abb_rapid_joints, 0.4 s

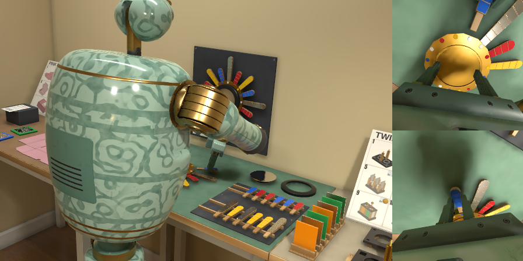R joints 68 2 -69 60 101 -102 -40, 517 29 27, -14 22 -97, -84 -55 0, 19. L joints 99 30 -121 104 101 -71 46, 443 141 28, 0 0 -100, -77 -64 0, 81. Torso joints 302. Base. Camera -728 -812 667, 76 56 -31, 60 -80 5
T_ROB_R: MoveAbsJ [68.4,2.5,-69.4,59.9,100.6,-102.2,-40.2], vmax, fine, tool0;
T_ROB_R: g_MoveTo 18.8;
T_ROB_L: MoveAbsJ [98.9,29.9,-120.9,104.4,101.5,-70.9,45.8], vmax, fine, tool0;
T_ROB_L: g_MoveTo 80.5;
Set_torso [301.8];
Set_base [0.0,0.0,0.0];

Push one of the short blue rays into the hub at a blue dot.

T_ROB_R: MoveAbsJ [67.5,1.4,-69.7,58.8,99.2,-100.9,-41.6], vmax, fine, tool0;
T_ROB_R: g_MoveTo 0.0;
T_ROB_L: MoveAbsJ [99.0,29.7,-121.1,104.4,101.4,-71.3,45.9], vmax, fine, tool0;
T_ROB_L: g_MoveTo 87.1;
